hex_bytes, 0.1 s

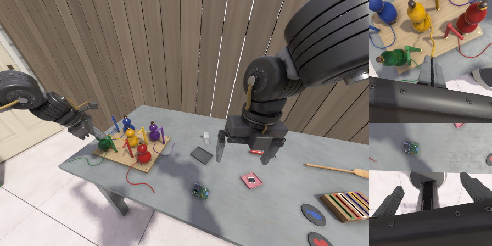R 153 268 215, 0 100 0, 100 0 -7, 110. L -382 375 427, 22 91 36, 53 20 -82, 2. Camera 582, 0 58 82, 100 0 0

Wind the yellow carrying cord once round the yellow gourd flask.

80080080080080080000073D82E887800800800FEF
